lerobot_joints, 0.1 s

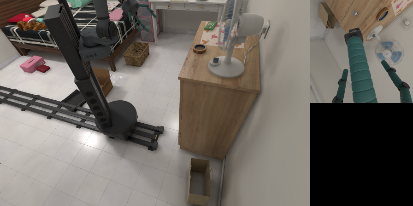R joints 45 -102 1 135 -79 95 -74, 429 -119 1146, 46 -68 -57, 80 60 -7, 128. Torso joints 792. Base. Camera 217 -1190 1632, 12 66 -75, 96 -27 -9
{"j1.pos": 44.7, "j2.pos": -102.3, "j3.pos": 0.8, "j4.pos": 134.8, "j5.pos": -78.6, "j6.pos": 95.2, "j7.pos": -74.1, "grip.pos": 100, "t1.pos": 792.4, "forward.pos": 0.0, "left.pos": 0.0, "turn_left.pos": 0.0}

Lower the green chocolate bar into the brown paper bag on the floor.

{"j1.pos": 44.7, "j2.pos": -102.3, "j3.pos": 0.7, "j4.pos": 134.8, "j5.pos": -78.6, "j6.pos": 95.3, "j7.pos": -74.2, "grip.pos": 100, "t1.pos": 792.4, "forward.pos": 45.4, "left.pos": -33.0, "turn_left.pos": 1.7}
